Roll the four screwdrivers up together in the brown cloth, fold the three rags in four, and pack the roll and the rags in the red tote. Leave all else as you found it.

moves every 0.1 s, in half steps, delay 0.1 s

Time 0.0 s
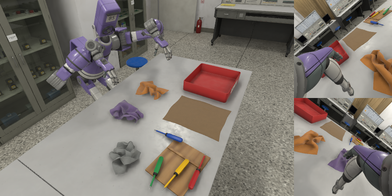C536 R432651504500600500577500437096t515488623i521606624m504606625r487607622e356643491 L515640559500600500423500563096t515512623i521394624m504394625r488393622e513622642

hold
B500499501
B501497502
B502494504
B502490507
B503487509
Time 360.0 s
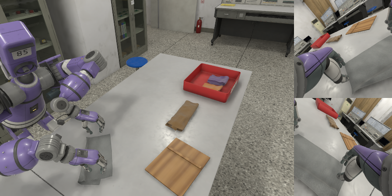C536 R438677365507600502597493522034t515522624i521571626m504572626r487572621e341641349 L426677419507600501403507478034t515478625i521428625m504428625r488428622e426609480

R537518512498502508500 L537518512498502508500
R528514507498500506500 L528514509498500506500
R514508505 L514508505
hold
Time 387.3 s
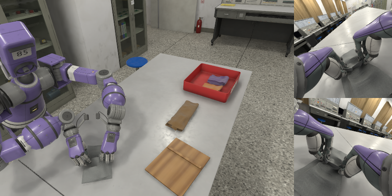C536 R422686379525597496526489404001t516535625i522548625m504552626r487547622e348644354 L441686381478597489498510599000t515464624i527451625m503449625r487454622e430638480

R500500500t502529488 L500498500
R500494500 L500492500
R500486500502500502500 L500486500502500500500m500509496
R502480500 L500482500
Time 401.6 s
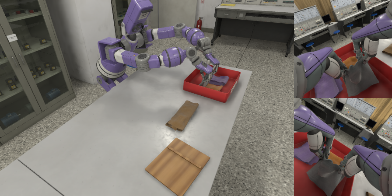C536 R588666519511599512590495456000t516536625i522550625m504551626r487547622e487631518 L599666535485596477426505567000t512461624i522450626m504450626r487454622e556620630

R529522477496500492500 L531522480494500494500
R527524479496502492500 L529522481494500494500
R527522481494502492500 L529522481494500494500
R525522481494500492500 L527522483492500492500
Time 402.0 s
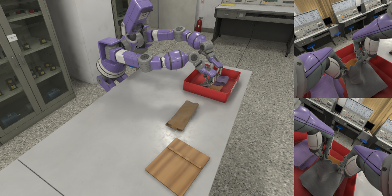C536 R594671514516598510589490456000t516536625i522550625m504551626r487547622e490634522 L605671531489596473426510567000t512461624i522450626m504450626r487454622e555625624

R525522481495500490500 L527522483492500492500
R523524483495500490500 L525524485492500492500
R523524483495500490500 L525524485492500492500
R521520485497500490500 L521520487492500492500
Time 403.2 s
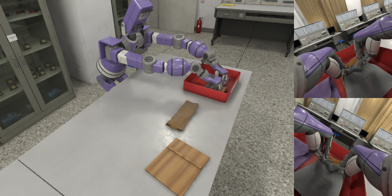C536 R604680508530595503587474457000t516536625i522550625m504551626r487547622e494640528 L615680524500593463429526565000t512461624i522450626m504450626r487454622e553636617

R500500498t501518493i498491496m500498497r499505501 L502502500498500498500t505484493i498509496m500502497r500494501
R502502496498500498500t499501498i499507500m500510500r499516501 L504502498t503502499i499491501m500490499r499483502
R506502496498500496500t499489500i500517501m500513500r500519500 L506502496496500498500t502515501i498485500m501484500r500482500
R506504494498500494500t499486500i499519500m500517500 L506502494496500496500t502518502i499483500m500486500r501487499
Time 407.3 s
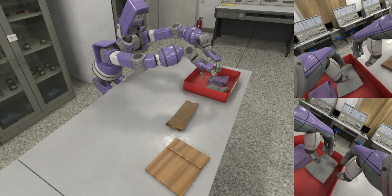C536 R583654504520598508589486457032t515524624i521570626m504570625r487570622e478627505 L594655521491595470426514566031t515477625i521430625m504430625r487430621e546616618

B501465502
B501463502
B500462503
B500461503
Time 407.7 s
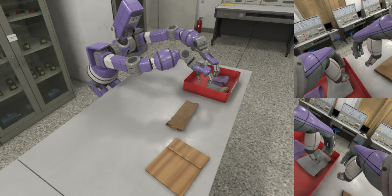C536 R577655494520598508589486457032t515524624i521570626m504570625r487570622e473627496 L588655511492595470425514565031t515477625i521430625m504430625r487430621e540616609

B500460503
B500459503
B500459503
B500460503
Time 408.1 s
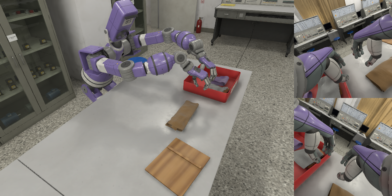C536 R568655481520598508590486458032t515524624i521570626m504570625r487570622e464627482 L579655498492595470425514565031t515477625i521430625m504430625r487430621e531616597

B500461503
B501462503
B501464502
B500466502
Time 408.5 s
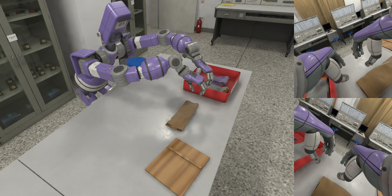C536 R561654469520598508590486459032t515524624i521570626m504570625r487570622e457627469 L571654486492595470424514564031t515477625i521430625m504430625r487430621e522616584

B500468502
B500471502
B500474502
B500477502
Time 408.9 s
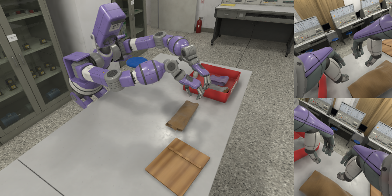C536 R554655458519598509590486459032t515524624i521570626m504570625r487570622e449627456 L564655475492595470424514563031t515477625i521430625m504430625r487430621e514616571

B500480502
B500483501
B500487501
B500492501
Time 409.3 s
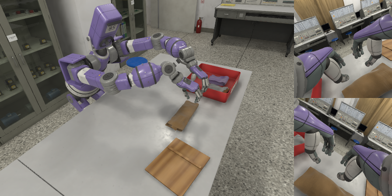C536 R550654453519598509590486460032t515524624i521570626m504570625r487570622e446627451 L561655470492595470424514563031t515477625i521430625m504430625r487430621e510616566

B500496501
hold
hold
R494506498t500497500i500503500m500503500r500503500 L498506500502498500500t500502500i500498500m500498500r500498500
R488510493500502502500t500492500i500508500m500508500r500509500 L494510502504496500500t500508500i500492500m500492500r500492500
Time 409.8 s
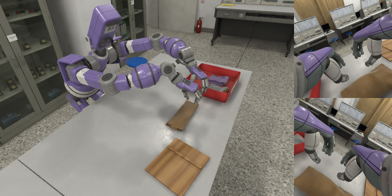C536 R550654452519598509590486460032t515524624i521570626m504570625r487570622e445627449 L561655469493595470424514563032t515477625i521430625m504430625r487430621e509616565

R485514489502504504500t500486500i500513500m500513500r501512500 L490514499504496500500t500513500i500487500m500487500r500487500
R483514489502504504500t500483500i500516500m500516500r501514500 L490514499504496500500t500517500i500484500m500484500r500485501
R482516491502504502500t500482500i500517500m500517500r500517500 L492516502506496500500t500518500i500483500m500483500r500483500
R482516491500504502500t500482500i500516500m500518500r500517499 L490514501506496500500t500518500i500483500m500482500r500482500
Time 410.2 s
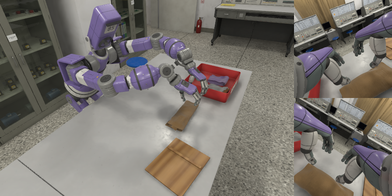C536 R547657450518598509590488458058t515511624i521583626m504583626r488582622e443628447 L559657469493596472422512561056t515489625i521417625m504417626r487417622e509615565

R483514489500504504500t500484499i500516499m500518500r500516499 L490514499506496498500t500517498i500486500m500482500r500483500
R483514489502504504500t500489498i500511498 L490514499506496498500t500511498i500491500r500490500
R484514491502504502500r500506500 L490514499506496500500i500494498r500494500
R483516489502504502500r500504500 L490514501504494500500i500497499
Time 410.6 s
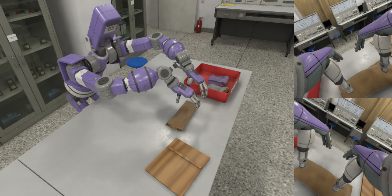C536 R543660448516598509589490455096t515489623i521605624m504606626r488603621e440630443 L557660470495597477420510559096t515511623i521397625m504395626r487396622e509614564

R482516491502504504500t500499500 L492516502504494500500t500501500
R482516491500504504500 L492516502506496500500
R484514491500504504500 L490516499506496500500
R485514489502504504500 L490514499506496500500
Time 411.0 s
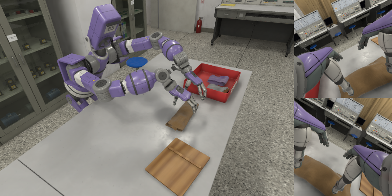C536 R540663446514599509588492453096t515488623i521606624m504606626r488606621e438631441 L555663470495598480418508557096t515512623i521394624m504394626r487393622e508614563

R483514489502504504500 L490514501506496500500
R482516491500504502500 L492516502506496500500
R484518491500504502500 L492516500504496498500
R486518491502504504500 L492518500504496500500e497494490
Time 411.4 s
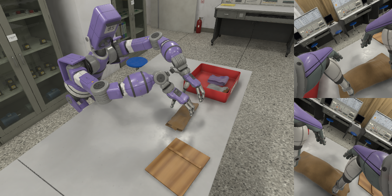C536 R536667444512599509586494450096t515488623i521606624m504606626r488606621e435633438 L553667470496599484416505554096t515512623i521394624m504394626r487393622e508613562

R488518493 L494520502504496500500
R490520496502502502500 L494520502
R494522498 L496522500502498502500
R498524500500500502500e496502498 L500522500
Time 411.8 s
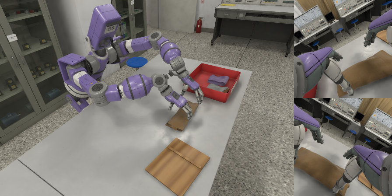C536 R533671443511599510585496448096t515488623i521606624m504606626r488606621e433635437 L552671470496599486415504552096t515512623i521394624m504394626r487393622e508613560

R500524500500500502500 L500524500502500502500
R500522500 L498522500
R500522502502500502500 L498522500
R500522502 L500522500
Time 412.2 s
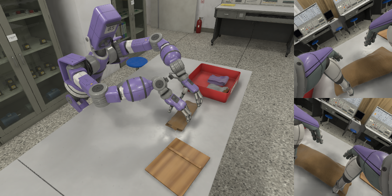C536 R533675443510599510585497448096t515488623i521606624m504606626r488606621e433636437 L552675470495599487415503552096t515512623i521394624m504394626r487393622e508615560

R500522502 L500524502
R500524500 L500524502500500502500
R500522498 L500522500
R500524498 L500522500
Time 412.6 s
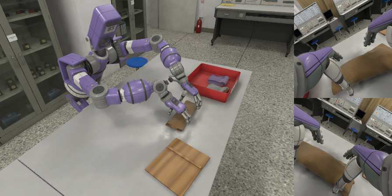C536 R533680443509599511585498448096t515488623i521606624m504606626r488607621e433638437 L552680471495599487415502552096t515512623i521394624m504394626r487393622e509618560

R500522500 L500524500
R500522500 L500524500
R500522500 L500520500
R498520500 L500518500e498500496
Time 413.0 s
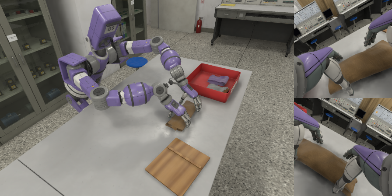C536 R533685443509599511585498448096t515488623i521606624m504606626r488607621e433641437 L552685471494599487415502552096t515512623i521394624m504394626r487393622e509621559

R500510500 L500512500e498498496
R500504500
hold
hold
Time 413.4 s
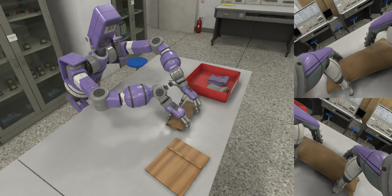C536 R533687443509599511585498448096t515488623i521606624m504607626r488607621e433642437 L552687471495599487415502552096t515512623i521394624m504394626r487393622e509620559

hold
hold
Lm500500499
hold
Rm500499499
hold
Lm500500501
hold
Rm500500501
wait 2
R500502498
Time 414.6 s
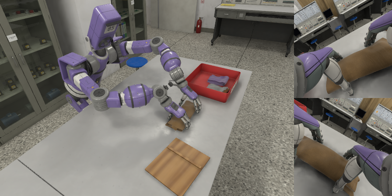C536 R533687443509599511585498448096t515488623i521606624m504606625r488607621e433642437 L552687471495599487415502552096t515512623i521394624m504393625r487393622e509620559

Rm500501500 Lm500501501
hold
Rt500505501i500497501m500499500r500498500 Lt500499500i500501500m500502500r500501500
Rt500509501i500490501m500495500r500494500 Lt500496501i500505501m500505500r500505500
Rt500508501i500491501 Lt500494501i500505501
Rt500506500i500494500m500495500r500494500 Lt500491501i500508501m500505500r500504500
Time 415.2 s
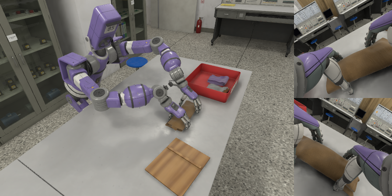C536 R533687443509599511585498448090t515496624i521597625m504604625r488601621e433642437 L552687471495599487415502552096t515509624i521399625m504395625r487398622e509620559

Rt500506500i500494500m500494500r500494500 Lm500506500r500504500
Rt500506500i500494500m500494500r500494500 Lt500494500i500505500r500504500
Rt500506500i500494500m500494500r500494500 Lt500495500i500504500m500506501r500504500
Rt500507500i500494500m500494500r500494500 Lt500495500i500504500m500506501r500504500
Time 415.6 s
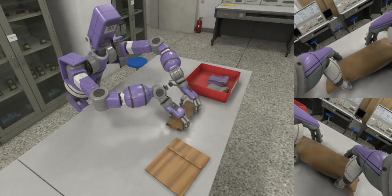C536 R533687443509599511585498448080t515501624i521591625m504599625r488595621e433642437 L552687471495599487415502552084t515501624i521405626m504399625r487402622e509620559

Rt500507500i500494500m500494500r500494500 Lt500494500i500504500m500506501r500504500
Rt500506500i500494500m500494500r500494500 Lt500494500i500504500r500504500
Rt500506500i500494500m500494500r500494500 Lt500494500i500504500m500505500r500504500
Rt500506500i500494500m500494500r500495500 Lt500495500i500504500m500505500r500504500
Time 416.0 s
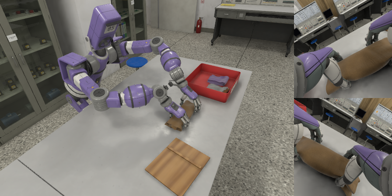C536 R533687443509599511585498448067t515506624i521585625m504593625r488588621e433642437 L552687471495599487415503552074t515495624i521410625m504402625r487407622e509620559

Ri500495500m500495500r500495500 Lt500495500i500505500m500505500r500504500
Rt500506500i500495500m499495500r500495500 Lt500495500m500505500r500504500
Rt500501500i500495500m499495501r500495500 Lt500495500i500505500m500505500r500504500
Ri500495500m500495501r500495500 Lt500495500i500505500m500505500r500504500
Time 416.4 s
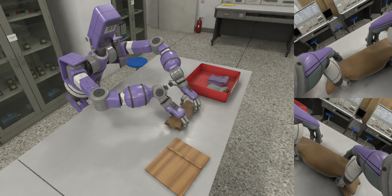C536 R533687443509599511585498448061t515507624i521580625m504587625r488585621e433642437 L552687471495599487415502552067t515492624i521412625m504407625r487412622e509620559

Ri500495500m500495500r500495500 Lt500495500i500505500m500506500r500505500
Ri500495500m500495500r500495500 Lt500495500i500505500r500505500
Ri500495500m500495500r500495500 Lt500495500i500505500m499505500r500505500
Rt500503501i500495500m500496501r500495500 Li500505500m499505500r500505500
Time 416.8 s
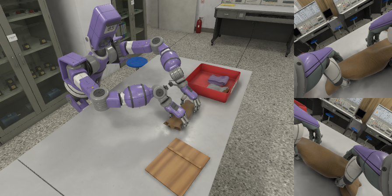C536 R533687443509599511585498448060t515504624i521577625m504582625r487581622e433642437 L552687471494599487415502552062t515491624i521415625m504411625r487417622e509620559

Ri500495500m500495501r500495500 Li500505500m500505501r500505500
Rt500503501i500494500r500495500 Li500505500m500505501r500505500
Rt500502500i500494500m500495500r500495500 Lt500495500i500505500m500505500r500505500
Rt500501500i500494500m500495500r500494500 Lt500495500i500505500m500505500r500506500
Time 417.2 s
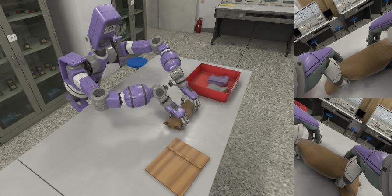C536 R533687443509599510585497448059t515502624i521574626m504579626r487578622e433642437 L552687471495599487415503552057t515489624i521419625m504415625r487422622e509620559

Ri500493500m500494500 Li500505500m500505500
Ri500492499m500495500r501494499 Lt501500500i500505500m500505500r500506499
Rt500503500i500497499m500495500r501494499 Li500505500r500506499
Rm500495500r500494499 Li500505500m500505500r500506500
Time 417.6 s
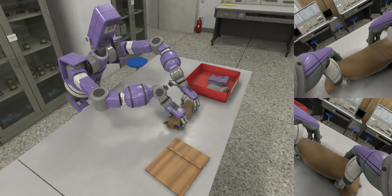C536 R533687443509599511585498448057t515500624i521570626m504574625r487574622e433642437 L552687471495599487415502552052t515489624i521423626m504420625r487427622e509620559

Rm500495500r500494500 Li500506500r500505500
Ri500499500m500495500 Li500506500m500504501r500505500
Rm500494500r500494500 Li500506500m500504501r500506500
Rr500493499 Li500506499m500504500r500505500
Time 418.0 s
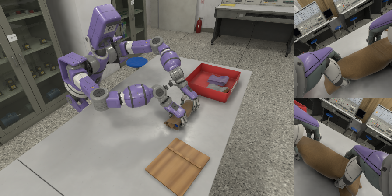C536 R533687443509599510585497448054t515501624i521570626m504571626r487570622e433642437 L552687471495599487415502552048t515490624i521429626m504423625r487435622e509620559

Rm500494500r501493499 Li500506500m500505500r500505500
Rm500494500r501492499 Li500506500m500505500r500506500
Rm500493499r501498499 Li500505500m500505500r500506500
Rm500493499 Li500507499m500505500r501506500
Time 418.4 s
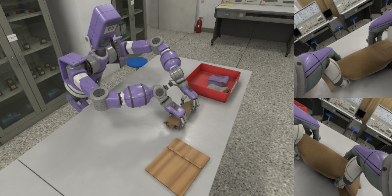C536 R533686443509599510585497448053t516501624i521569626m504568626r487566623e433642437 L552687471495599487415502552044t515490624i521434626m504428625r487441622e509620559

Rm500493499 Li500507499m500504500r501506500
Rt500511501i500496499m500496499r500498499 Lm500504500r500506500
Rt500521500i499490498m500494498r500497499 Li500506500m500504501r500506500
Rt501531497i499485496m500491496r500497499 Li500505500m500504500r500506499
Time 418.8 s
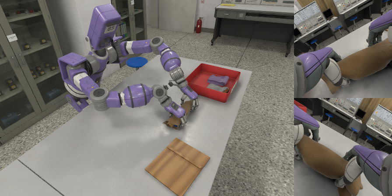C536 R533687443509599510585497448041t515509625i521565625m504565626r488566621e433642437 L552687471495599487415502552037t515489624i521441626m504433625r487449622e509620559

Rt501528496i499485496m500489497 Li500506500m500504500
Rt501522495i500486496m500488497r500498500 Li500506499m500505500
Rt501516496i500487497m500489498 Li500506499r500501500
Rt500506499i500492499m500492500 Li500506499m500504500
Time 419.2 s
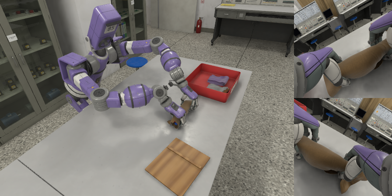C536 R533687443509599511585498448012t516528623i521554623m504555624r488563621e433642437 L552687471495599487415502552032t515489624i521447625m504438625r488453621e509620559

Rt500505499i500493499 Lm500504500
Rt501511498i499490498m501492499 Li500505499
Rt501516496i499488497m501491498r500499500 Lm500504501
Rt502519495i499486496m501490497
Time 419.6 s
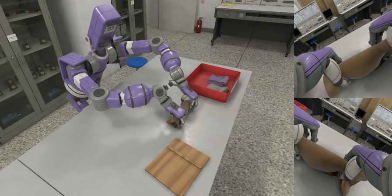C536 R533687443509599511585498448011t515526623i521552625m504552625r488563621e433642437 L552687471494599487415502552029t515490624i522450625m504442625r488453621e509620559

Rt502522493i499484494m500489496r500498500 Lm500504500
Rt502523493i498483494 Lt500498500m500504500
Rt502524493i497483493m501489496r500498500 Lm499504500
Rt502525493 Lm499504501
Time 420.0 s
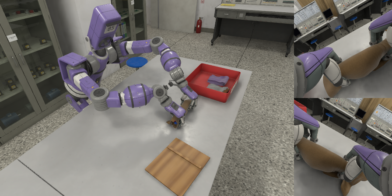C536 R533687443509599511585498448011t515525624i527552626m503548625r488561621e433642437 L552687471494599487415502552026t515491624i522451625m504447625r488453621e509620559

Rt502528492i492482492r500498500 Lm500504501
Ri494481492 Lm500504500
Rr500498500 Lt500483499i499504498m500500499
Lt501473497i498509496m500502498
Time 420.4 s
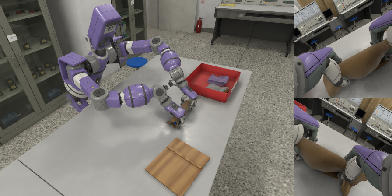C536 R533686443509599511585498448011t514523624i523553626m506547626r488558621e433641437 L552687471494599487415502552022t515489624i522451625m504452624r488453621e509620559

R500506502r500498500 Lt502465493i498515494m501505497
Lt503468492i498517493m501506497
Rr500498500 Li499519492m501507498
L500502498500500498500t503471492
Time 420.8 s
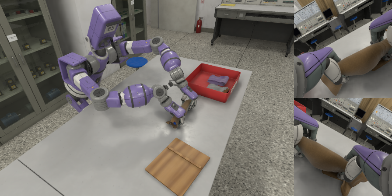C536 R533686443509599511585498448011t514523624i522552626m506546626r488557621e433641437 L552687471494599487415502552015t514480624i520448626m505452624r488453621e509620559

Rr500498499 Lt503470492i498520491m500508497
Rt503530491 Lt503468491
L500504500
L500504500
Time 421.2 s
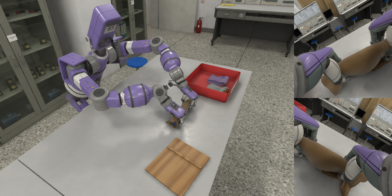C536 R533686443509599511585498448011t514523624i523552626m506547626r488555620e433641437 L552687471495599487415503552013t514480624i521448626m503454624r488453621e509620559

R500506502500500498500
hold
hold
hold
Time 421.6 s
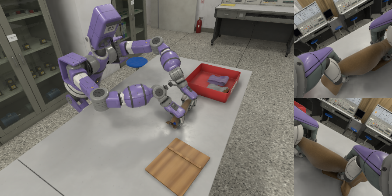C536 R533686443510599511585497447011t514523624i522552626m506546626r488555620e433642437 L552687471495599487415503552013t514479624i521448626m503454624r488453621e509620559

hold
hold
R500506502498498500500
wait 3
R500504502 L500502500
hold
R500502502 L500500500
R500500502 L500498500
R500498500 L502496500
R500496500 L502494500498500498500
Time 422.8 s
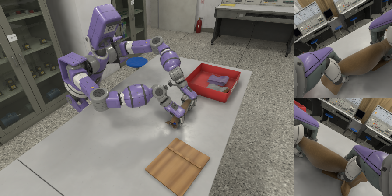C536 R533686443510599510585497448012t514523624i523552626m506547626r488555620e433642437 L552687471495599487415503552013t514479624i521448626m503454625r488453621e509620559

R500492500 L500492500
R500490502 L500490500500500500500
R500488502 L500488500
R502488500 L500488498
